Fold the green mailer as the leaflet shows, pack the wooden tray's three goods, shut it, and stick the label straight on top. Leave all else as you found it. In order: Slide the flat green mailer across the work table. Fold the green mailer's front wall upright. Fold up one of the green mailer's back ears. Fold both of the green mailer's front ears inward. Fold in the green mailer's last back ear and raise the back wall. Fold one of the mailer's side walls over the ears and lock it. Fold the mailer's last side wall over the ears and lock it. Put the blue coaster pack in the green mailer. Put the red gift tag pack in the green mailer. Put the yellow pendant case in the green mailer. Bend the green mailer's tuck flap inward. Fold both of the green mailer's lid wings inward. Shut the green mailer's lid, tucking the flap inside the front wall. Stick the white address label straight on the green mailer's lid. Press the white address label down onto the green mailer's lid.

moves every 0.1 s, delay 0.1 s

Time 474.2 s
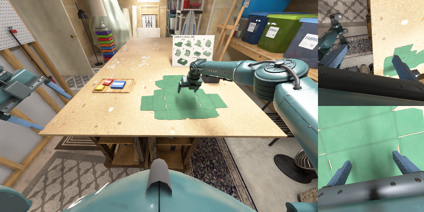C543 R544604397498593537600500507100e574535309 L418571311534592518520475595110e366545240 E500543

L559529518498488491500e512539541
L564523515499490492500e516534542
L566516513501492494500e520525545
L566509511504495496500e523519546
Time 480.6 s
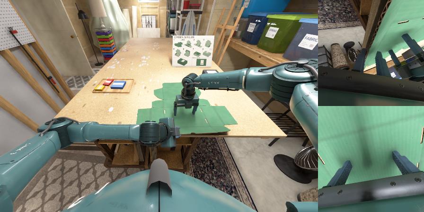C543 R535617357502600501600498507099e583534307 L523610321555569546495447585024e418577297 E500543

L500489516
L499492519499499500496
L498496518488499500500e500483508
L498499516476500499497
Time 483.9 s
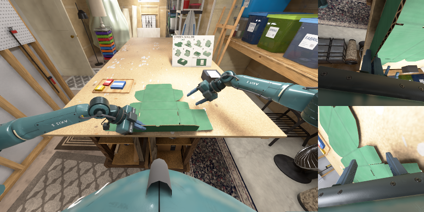C543 R547606376440577522572564474070e605548294 L482607322564574520498475597003e382564274 E500543

R496512501 L497497496512498491500
R496504501 L497497496511498491500
R488501500 L498499497507499494500
R478501500
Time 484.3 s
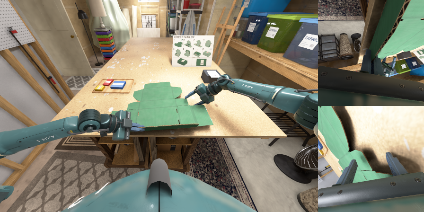C543 R544609376440577522572564474070e603549296 L481605320570563533493459591003e377565266 E500543

R473501501
R474500501 L500501501498500499500
R482494500 L501502502494500502500
R490488500 L503503504489501505500
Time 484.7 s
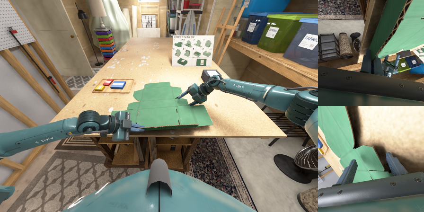C543 R534608376440577522572564474071e600549298 L481606320569566531494463593003e378565267 E500543

R491484501e497488504 L504503505486501506500
R488483501 L504503505486501507500e514496524
R484483500 L503503504486501508500
R481485500 L503502504487502507500
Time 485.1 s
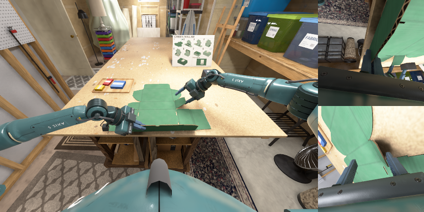C543 R529601376440577522572564474071e598543300 L483606323562577515498482598003e384563277 E500543

R478489500 L502503502491502505500
R477493501
R476499501499500497500
R476505501498500493500
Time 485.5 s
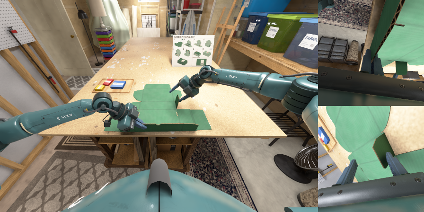C543 R519598376441578521573562473071e592541303 L483607324560580510499489599003e386563280 E500543

R477512501496500490500
R479517501495500488500
R483520501496500487500
R487522501496500488500
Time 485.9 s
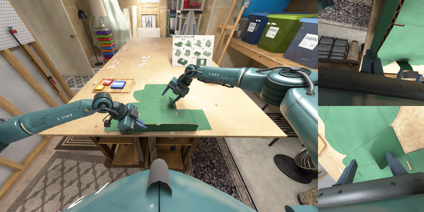C543 R510605376456588516583547470070e577539309 L483607324560580510499489599003e386563280 E500543

R491524501496500489500
R493524500497500491500
R497515500
R499508500500500499500
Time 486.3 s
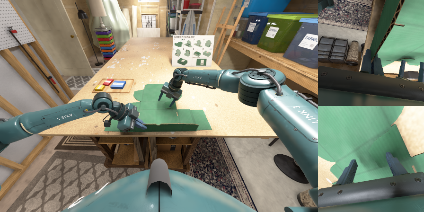C543 R507612376468594512588534469070e567542311 L483607324560580510499489599003e386563280 E500543

hold
hold
R499481501499502502492
R499455499497506503500e509472497
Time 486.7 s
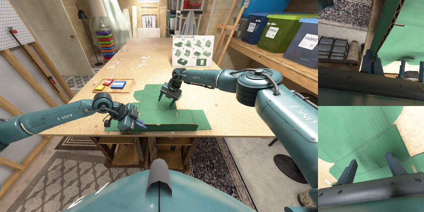C543 R507610376469594511588533467070e566540311 L483607323560580509499489599003e386563280 E500543

R504442492495514504500e518463495
R510450480491521505500e528463490
R518471465490524506500
R524491452489525505500
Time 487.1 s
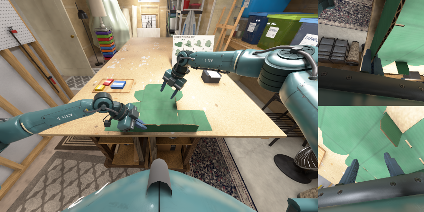C543 R511590367466593510573533440062e579524306 L483607323560580509500489599003e386563280 E500543

R527502445489525505500
R527504445489525505500
R527504444488525506500e544485468
R527504444489525506500e540489466
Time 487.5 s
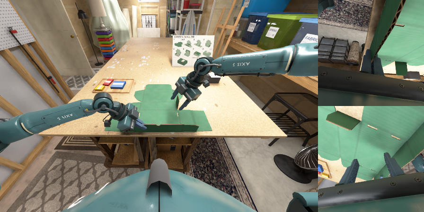C543 R523591344462592508542526413062e600517294 L483607323560580509500489599003e386563280 E500543

R527505444488525505500e545505463
R527506445489523505500e545520461
R526512448491518503500e542526460
R523521454494512502500e535533463
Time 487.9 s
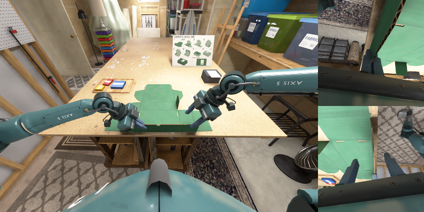C543 R535594320458590508509513401062e619523277 L483607323560580509500489599003e386563280 E500543

R515539474497506501500e517531483
R506550494e501526504
R503534511e498520509 L500501500
R502510521
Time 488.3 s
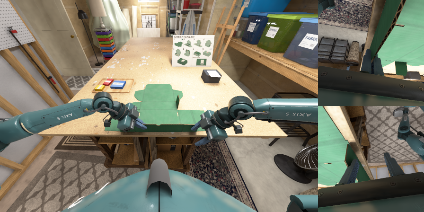C543 R539610315457590508504510401062e623534274 L483607323560580509500489599003e386563280 E500543

R499499524
R493497523
R488497521
R484498519
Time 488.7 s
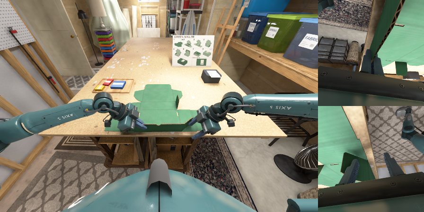C543 R536609325457590507504510401061e619535281 L483607324559580510499489599003e386563280 E500543

R481498514
R478498509501501500497
R477499504
R477500500500500500486e483496516
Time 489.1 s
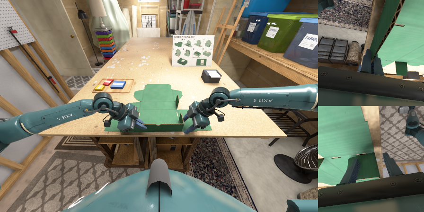C543 R528609329458590508503511401058e613534287 L483607323559580509499489599003e386563280 E500543

R479501498e484496514
R481501497500500500480
R485500495
R488500494500500501480
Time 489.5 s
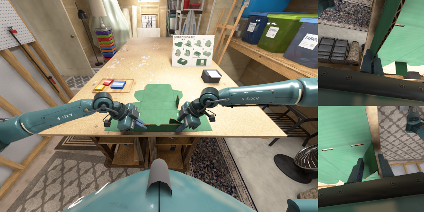C543 R519609327458590508503510401030e606532293 L483607323559580509500489599003e386563280 E500543

R491500493
R494501494500499500478
R497500499
R499501503
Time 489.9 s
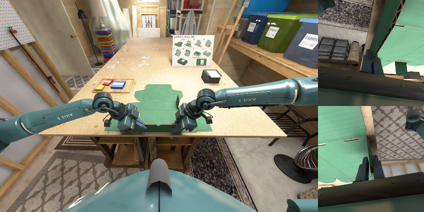C543 R516609326458590509503511401010e605532295 L483607323559580508499490600003e386563280 E500543

R499502503
R499504501
hold
hold
L501499500500501500540
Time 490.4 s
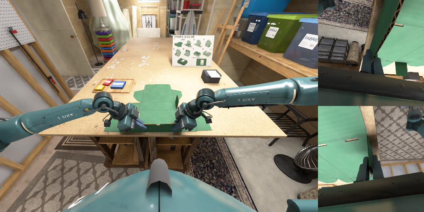C543 R516609326457590509503511401009e605532295 L483607324559580509499490599003e386563281 E500543

L498498500500501501540
R500504500 L484499503501500504538
L468502506500499507500
L461504507500499508500
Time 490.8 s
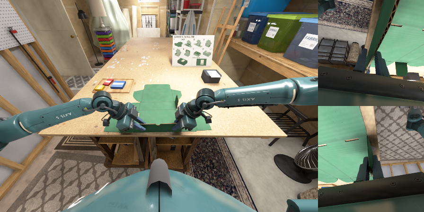C543 R516609327457590509503511401009e604532295 L478607324556583509499489599029e383561278 E500543

L461505507500498508500
L461504506500498509500
L464503508500498508500
L477501516500499505500
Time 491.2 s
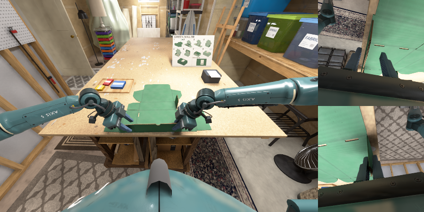C543 R516609327457590509503511401009e605533295 L461608327545589511498489599045e378557273 E500543

L491499523
L502498526
L508497526
L514497522e516500520
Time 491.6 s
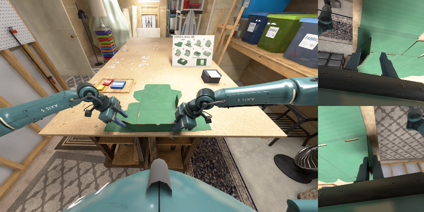C543 R516609327457590509503511401009e604533295 L458608336542590510498490599045e383558278 E500543

L519498517e516499519
L522499512
L524500507
L524501500
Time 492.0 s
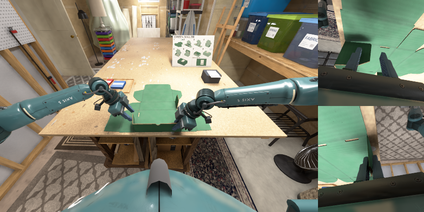C543 R516609327457590509503511401009e605533295 L466607343542590511498489599045e390558286 E500543

L523501495
L521501491
L518501488
L514502486
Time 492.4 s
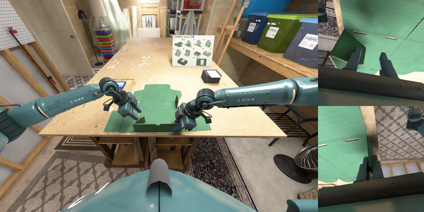C543 R516609327457590509503511401009e605533295 L476608340542590511498489599045e393559289 E500543

L510502486
L506502489
L502501495499500500525
R501504500499500499500 L497496513
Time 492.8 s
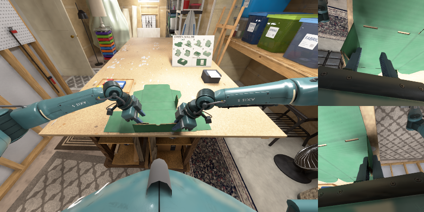C543 R516609327457590509503511401009e605533295 L480608335542590511498489599044e393560289 E500543

L491491531501502500500
L485489537508510500500
L481490536514519500500
L476491533517523500500
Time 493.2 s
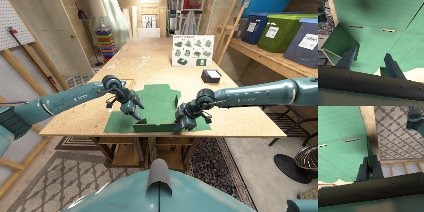C543 R516609327457590509503511401009e605533295 L475604347543589513508482598069e395558291 E500543

L472492529519524500500
L470492528519525500500
R501504500500500500500 L469492527519525501500
R502502499505500502500 L469492527519525501500
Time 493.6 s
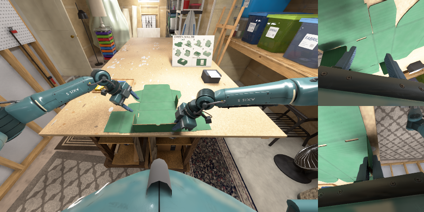C543 R516609327457590509503511401009e605533295 L463601360549585520542457580069e392558288 E500543

R503500497510500505500 L469494527518524500500
R504498496513501507500 L472499527518525500500
R503496496513501508500 L476507525518524501500
R503495496512501508500 L489522516514517501500
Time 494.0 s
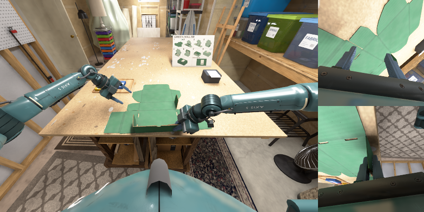C543 R517608325450583524500528404009e612535289 L449599372557579523566439545069e393560289 E500543

R502495496512501508500 L503532506509511500500
R501497498508500505500 L517524501
L524509501
L527501501
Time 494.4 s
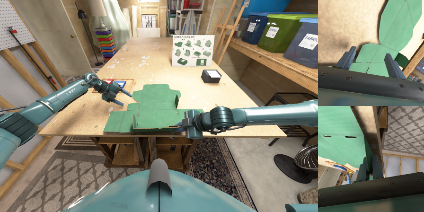C543 R518607324443574535497540409009e617540284 L451609375560576523571435528069e397564290 E500543

R500500500498500500500 L525500500
R499502501494500497500e492487509 L518494500
R498505503489500494500 L510488500
R498505504486499492500 L509485500
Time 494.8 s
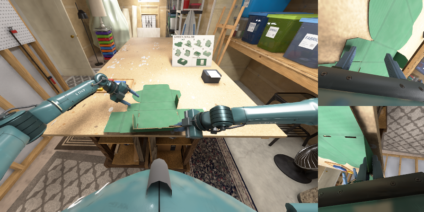C543 R518607324444577532497537407009e615537285 L461608375560576523571436528069e400565293 E500543

R498505504486499492500 L512483500
R498506504486499492500 L516483500
R497505503487499492500 L519486500
R497504501490501495500e485495511 L521490501
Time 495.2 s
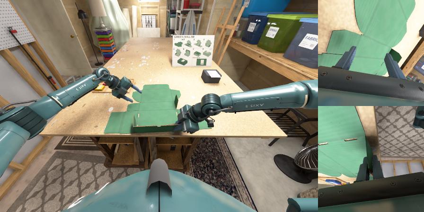C543 R517609327454588513502515401009e605530294 L467600375560576523571436529069e402561295 E500543

R498504499493504498500 L522493501500500501500e510493508
R499504499495506499500 L524499501499500504500e515492511
R499504499495506499500 L524505501498500507500e521493514
R499503500495506499500 L523513501496500510500e526495514
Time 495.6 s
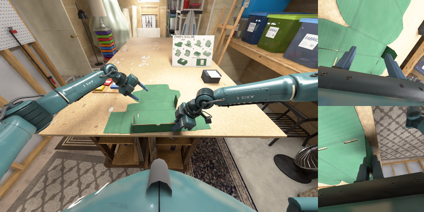C543 R516609327457590508497507400009e602529296 L478598376557579523574439529069e409559300 E500543

R499503500495507500500 L521517502495500512500e531493515
L517520501495500513500
R501503499 L513521501495500512500
L510524501496500511500
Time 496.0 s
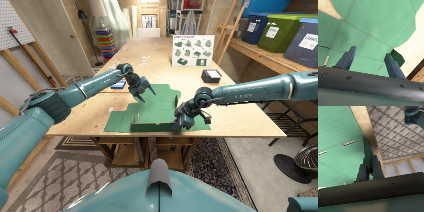C543 R516609327458590506491502400009e602529296 L486606376542589516583455533069e422556306 E500543

L507524501497500509500
L504516500498500505500
hold
hold
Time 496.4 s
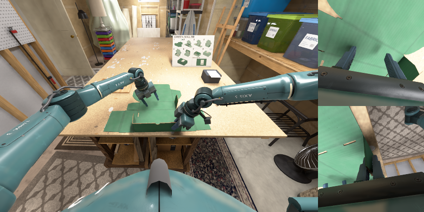C543 R516609327458590506491502400009e602529296 L489614376532594512587466534069e429557307 E500543

hold
L491492501499502505486
L481485502497504509473
L476482502496508512500
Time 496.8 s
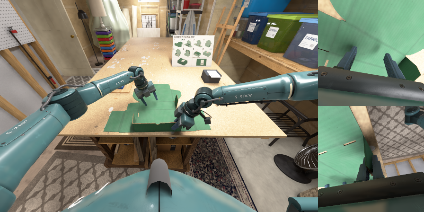C543 R516609327458590506491503400009e602529296 L486612376527596511590471533061e430556308 E500543

L473486501496513515471
L467497503498519517500
L463508506501522517473
L472508505501515511500
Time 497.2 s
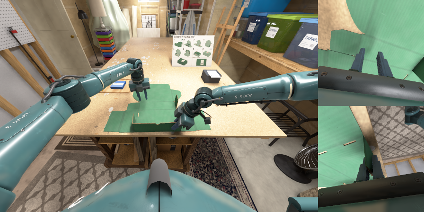C543 R516609327458590506491503400009e602529296 L470609378503600503600496508021e435549309 E500543

L485504502500505504479
L495502500
hold
hold
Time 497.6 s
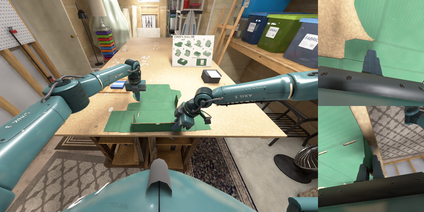C543 R516609327458590506491502400009e602529296 L466610378500600503600500503000e434549309 E500543

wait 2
L484493498502494487540
L467484495504488473540
L458480493505485468540
R500503499500501500500 L462483493505485468540
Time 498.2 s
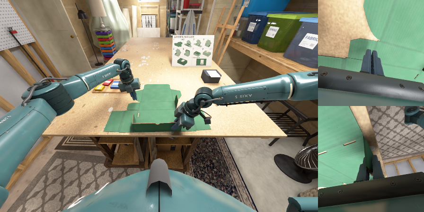C543 R516609327457590506491502400009e602529296 L457606377525597509596474514012e409552301 E500543

R503501498505501502500 L472496495505486471540
R504500497510502506500 L481510497504488475540
R504498496513502508500 L493517498502492484536
R503496495513502509500 L501516500501496493500
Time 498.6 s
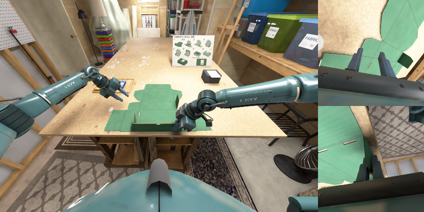C543 R517609326454588514489510401009e605529294 L447605374555580522576441527043e395559290 E500543

R502495495513501509500 L503510500
R502496495511501508500
R501497497507501506500 L500501500
hold
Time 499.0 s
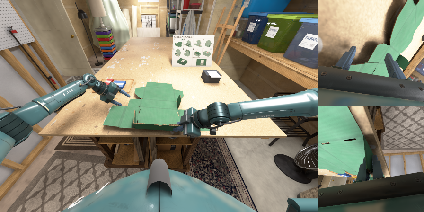C543 R518607324444576532485529405009e615535286 L447609374559576525571436529070e394563288 E500543

hold
hold
L510500501
L520501502
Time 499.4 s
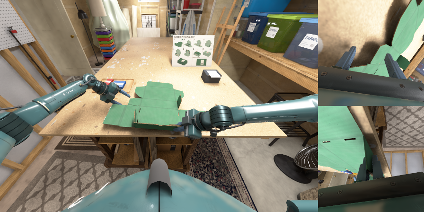C543 R518607324443575533484530406009e615536286 L447609374559577525571436529070e395563289 E500543

L524501502
L523501502
L523501501
R500501500499500500500 L521501501
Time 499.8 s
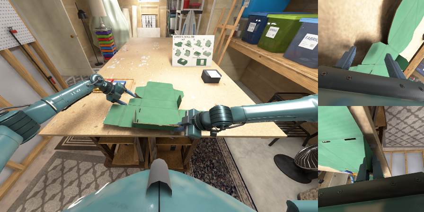C543 R518607324443575533484530406009e615536286 L458610375559577524571436529070e399564292 E500543

R499502502494500497500 L514500501
R498504503489499494500e485488514
R496505504487499493500e482490516
R497505503486499492500
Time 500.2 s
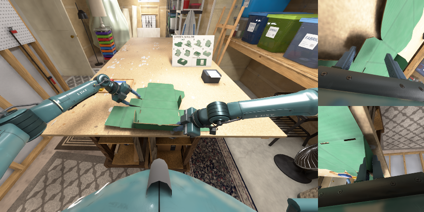C543 R517608325448582524487520403009e609532290 L462610376559577525571436529070e400564293 E500543

R498505503486499492500 L500500500
R497504503487499493500
R498503501492499495500
hold
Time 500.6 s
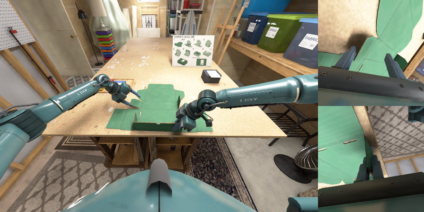C543 R516609327457590508489503401009e603530296 L462610376559577525571436529070e400564293 E500543

hold
L505492504500504500500
L510484508500507500500
L513481506
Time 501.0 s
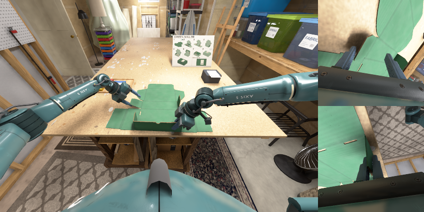C543 R516609327458590507489503401009e603529296 L463609376560577523572436527070e402563294 E500543

L513484502
L515485500500501500500
L519486499
L522489499
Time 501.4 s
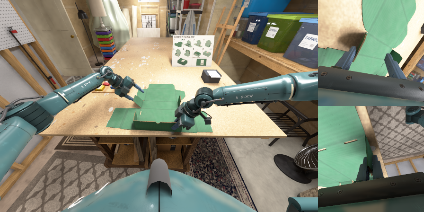C543 R516609327458590507489503401009e602529296 L470600378561577520573436524070e406559298 E500543

L523492499
L524498500499500503500
L523506500497499507500
L524513500496500510500
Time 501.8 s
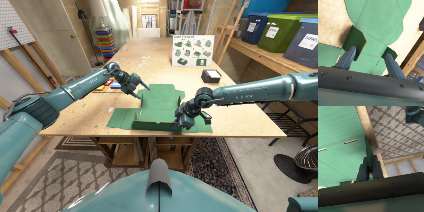C543 R516609327458590507489503401009e602529296 L480598378558579519575439525070e413557302 E500543

L522518500496500513500
L517521501496500513500
L513522501496500512500
L509525500496500511500
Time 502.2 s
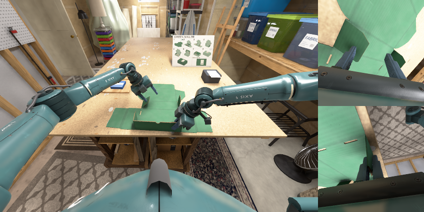C543 R516609327458590507489503401009e602529296 L489606378543589514585455528070e427555307 E500543

L507524500497500509500
L503515500499500505500
L500506500500500502500
hold
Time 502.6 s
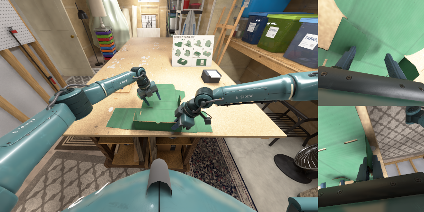C543 R516609327458590507489503401009e602529296 L491614378533594511589466530070e434556308 E500543

hold
R500503498498502500500 L494493503499503504487
R499503498498504500500 L487485505497507509473
R499503499499505500500 L481482505497510513500
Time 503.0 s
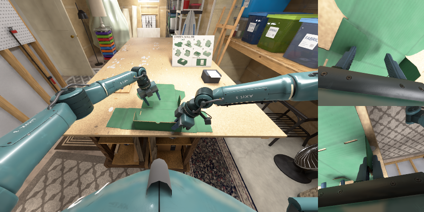C543 R516609327458590508487503401009e602529296 L489612378528596508592471527066e438552309 E500543

R500503499499505499500 L475486504498513515466
L467496506500519516500
L463507509502522516468
L472509507502515511500
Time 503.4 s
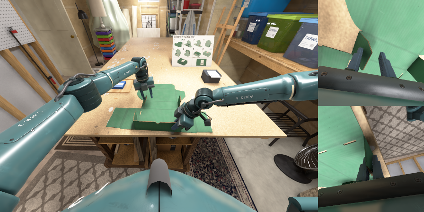C543 R516609327458590509483502401009e602529296 L477608381507600503600493504030e446548310 E500543

L486505503501505504474
L494502501500501501500
hold
hold
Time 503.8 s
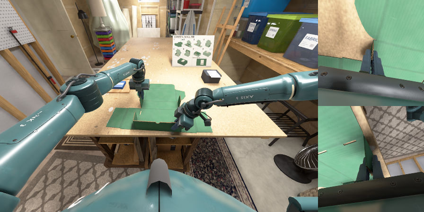C543 R516609327458590509483502401009e602529296 L471610382500600503600500495003e445548310 E500543

hold
hold
L499498500505499500506
L499495498511499500500
L498494496513499499500
